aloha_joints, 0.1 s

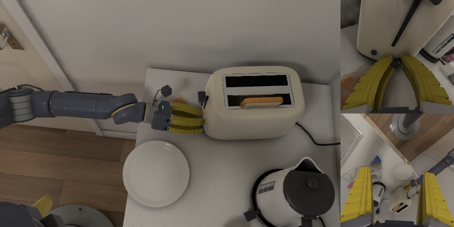R joints 117 34 -67 124 -98 135 -129, 339 -137 430, 0 0 -100, 0 100 0, 110. L joints 38 20 -47 89 -157 29 38, 759 2 38, 75 -62 -22, -42 -71 56, 19. Camera 492 -231 988, 20 30 -93, 83 -56 -1
[0.667, 0.354, -0.820, 1.547, -2.737, 0.509, 0.657, 0.17, 2.047, 0.592, -1.164, 2.158, -1.713, 2.348, -2.254, 1.00]

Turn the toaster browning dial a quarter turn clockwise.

[0.667, 0.354, -0.820, 1.547, -2.737, 0.509, 0.657, 0.00, 2.047, 0.592, -1.164, 2.158, -1.713, 2.348, -2.254, 1.00]
